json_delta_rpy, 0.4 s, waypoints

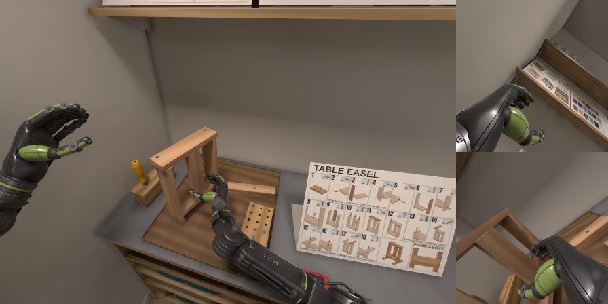R 547 -26 167, 77 63 -15, 63 -77 1, 72, tips 15 4 124, 21 91 126, 4 90 126, -13 91 122, -27 92 108. L 485 200 455, 18 -96 20, -80 -26 -54, 60, tips 15 -9 125, 21 -84 125, 4 -85 125, -12 -85 122, -27 -87 109. Base. Head -13 38. Camera 107 -17 638, 77 -17 -61, -22 -98 0

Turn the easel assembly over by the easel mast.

{"right": {"position": {"x": 57.3, "y": 36.4, "z": -6.1}, "rotation": {"roll": 0.5, "pitch": 0.3, "yaw": -1.3}, "thumb": {"thumb_x": 0.1, "thumb_y": -0.3, "thumb_z": 0.0}, "index": {"index_x": 0.0, "index_y": 0.2, "index_z": 0.0}, "middle": {"middle_x": 0.0, "middle_y": 0.2, "middle_z": 0.0}, "ring": {"ring_x": 0.0, "ring_y": 0.2, "ring_z": 0.0}}, "left": {"position": {"x": 0.2, "y": -0.5, "z": 0.1}, "index": {"index_x": 0.1, "index_y": -0.9, "index_z": 0.1}, "middle": {"middle_x": -0.2, "middle_y": -0.5, "middle_z": 0.0}, "ring": {"ring_x": 0.1, "ring_y": 0.5, "ring_z": 0.0}}, "base": {"forward": -0.2, "left": 0.0, "turn_left": 0.0}}
